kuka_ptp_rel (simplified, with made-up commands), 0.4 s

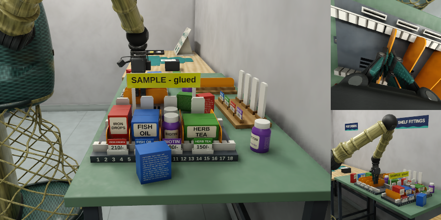R joints 148 47 13 134 -78 -48 75, 518 -317 71, 0 0 -100, 33 94 0, 2. Torso joints 604. Base. Camera 222 -1395 384, 33 88 -33, 93 -36 -1

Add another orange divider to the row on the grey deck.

PTP_REL {A1 0.47, A2 -0.07, A3 0.14, A4 0.03, A5 0.55, A6 -0.28, A7 -0.23}
GRIP(17.6)
